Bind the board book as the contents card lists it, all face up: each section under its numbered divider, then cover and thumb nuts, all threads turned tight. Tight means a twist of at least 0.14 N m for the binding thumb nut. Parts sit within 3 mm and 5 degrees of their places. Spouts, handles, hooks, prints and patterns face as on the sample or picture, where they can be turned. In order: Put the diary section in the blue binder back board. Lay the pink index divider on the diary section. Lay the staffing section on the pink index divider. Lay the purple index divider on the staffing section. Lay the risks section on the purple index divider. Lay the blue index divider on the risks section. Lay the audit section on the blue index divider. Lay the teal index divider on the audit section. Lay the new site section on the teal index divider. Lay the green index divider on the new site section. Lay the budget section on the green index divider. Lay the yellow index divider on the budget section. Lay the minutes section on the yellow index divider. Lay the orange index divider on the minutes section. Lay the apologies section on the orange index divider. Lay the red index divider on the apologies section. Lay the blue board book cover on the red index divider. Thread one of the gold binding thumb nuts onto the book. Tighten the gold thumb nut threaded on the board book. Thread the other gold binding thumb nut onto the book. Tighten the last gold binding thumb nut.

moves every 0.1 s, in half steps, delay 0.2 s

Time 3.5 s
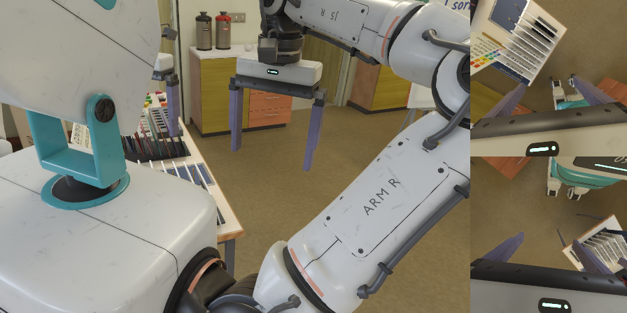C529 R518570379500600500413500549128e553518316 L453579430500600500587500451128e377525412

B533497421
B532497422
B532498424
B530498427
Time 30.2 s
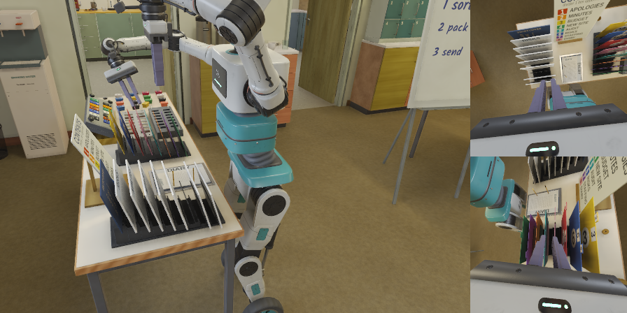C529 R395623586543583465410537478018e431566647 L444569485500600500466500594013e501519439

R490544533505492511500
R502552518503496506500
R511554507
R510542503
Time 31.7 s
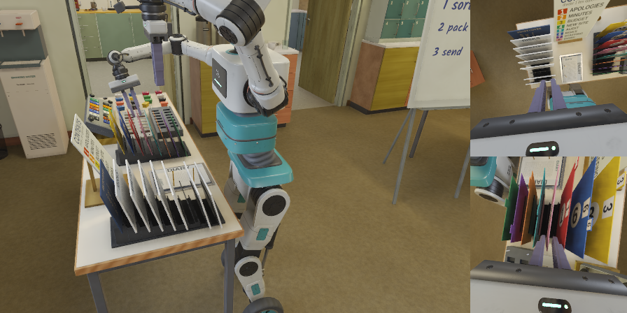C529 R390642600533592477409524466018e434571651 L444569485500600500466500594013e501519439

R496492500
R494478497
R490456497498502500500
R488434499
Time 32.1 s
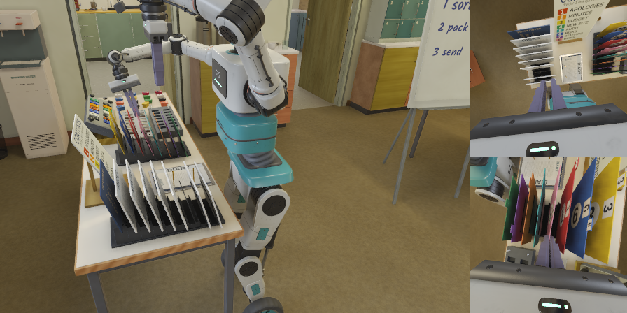C529 R390641601533591477409524466002e434571651 L444569485500600500466500594013e501519439

R490424497495506495500
R495424493489510491500
R497428471483516488500
R497434439482520486500
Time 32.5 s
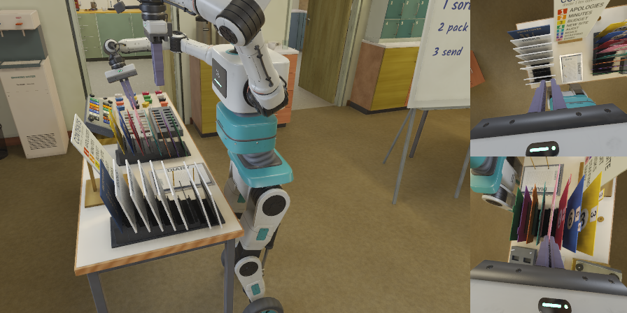C529 R388628600534590474408525468002e433567650 L444569485500600500466500594013e501519439

R500442413484522484500
R502452398484522482500e485488474
R511458393484524482500
R521462394484524480500
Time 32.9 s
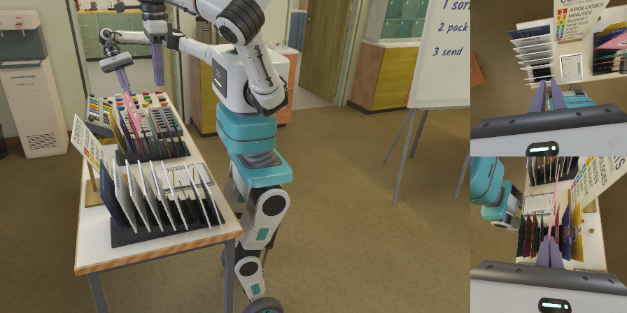C529 R387615591537583459408530476002e430565646 L444569485500600500466500594013e501519439

R538470402485524478500
R556478416485524476500
R572484434483522472500
R587492450483520470500e536518549
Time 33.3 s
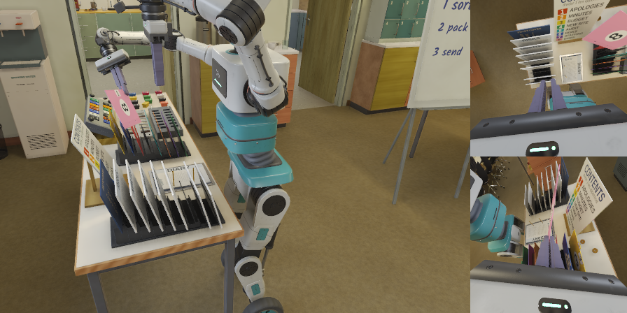C529 R392605564540571442410544491002e428565643 L444569485500600500466500594013e501518439

R593498461485520470500e542516551
R599504466486518468500
R601510466486518468500
R599516466486518468500
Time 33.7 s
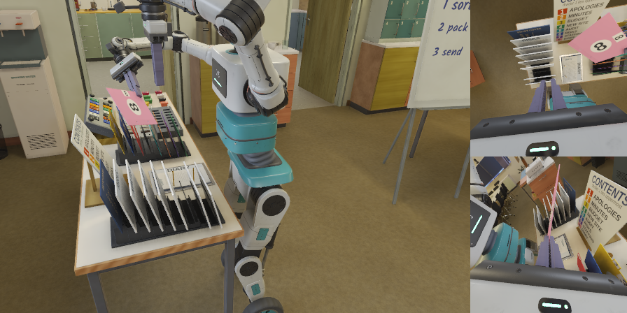C529 R410603552543554428421561499002e435568653 L444569485500600500466500594013e501518439

R597524467485518470500
R594530471487518470500
R589536477487518472500
R582544486487518472500
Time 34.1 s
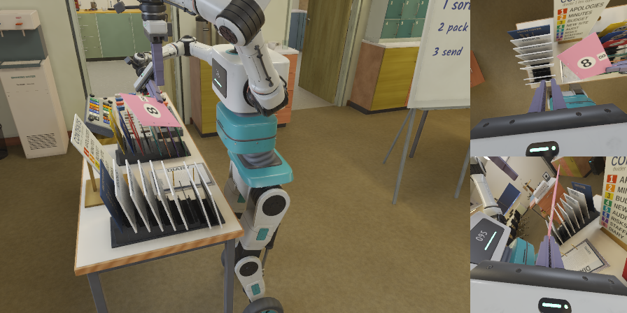C529 R429605545543537418436577501002e445575662 L444569485500600500466500594013e501518439

R575552497489518474500
R568556506491518477500
R561560511493516477500
R554566519493516477500
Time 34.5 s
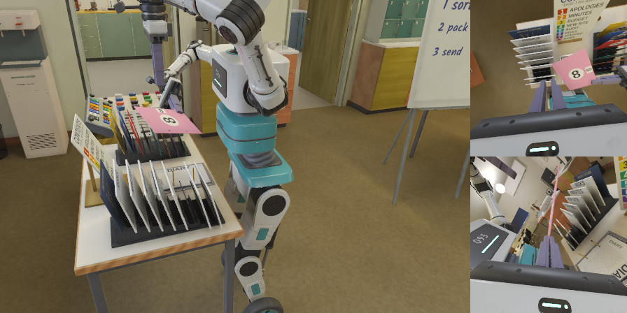C529 R450615540536518408457590501002e455580668 L444569485500600500466500594013e501518439

R544574523494518479500
R533582526496520479500
R521588527497522475500
R505596527499524474500e478540483
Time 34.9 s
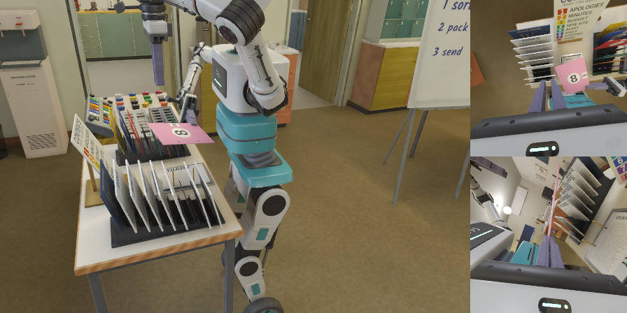C529 R461628543526507404472596500002e460584670 L444569485500600500466500594013e501518439

R491592523501522478500
R482580516500518482500
R483562510501512488500
R489540505503506494500
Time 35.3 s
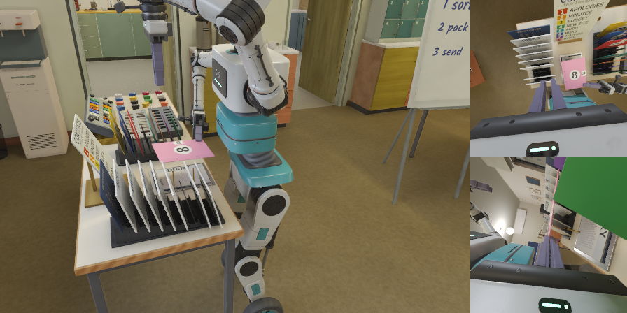C529 R464650550507501400493600501002e457593667 L444569485500600500466500594013e501518439

R496520502
R498508500
hold
hold
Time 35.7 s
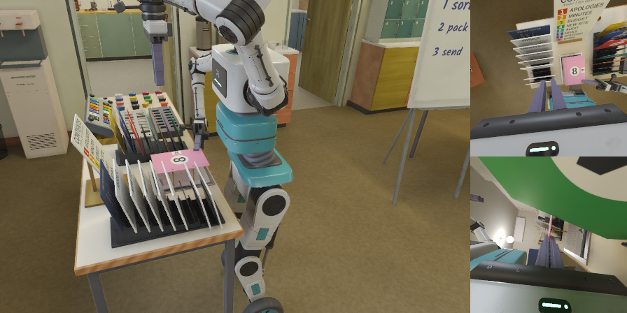C529 R461660551502502400499600502002e455599664 L444569485500600500466500594013e501518439

R500498500
hold
R500500500
R500504502
R500510504500500502500
R500510504
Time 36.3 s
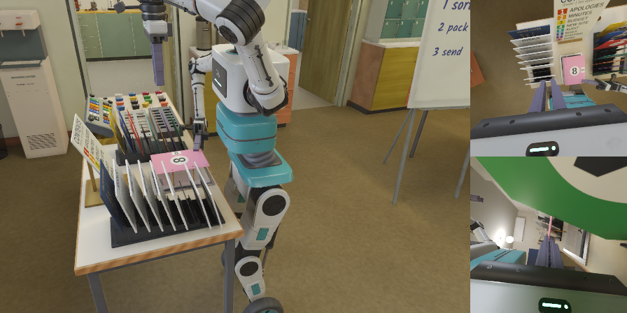C529 R461660551502502400499600502002e455599664 L444569485500600500466500594013e501518439

R500506502
R500506500
R500508500
R500508500
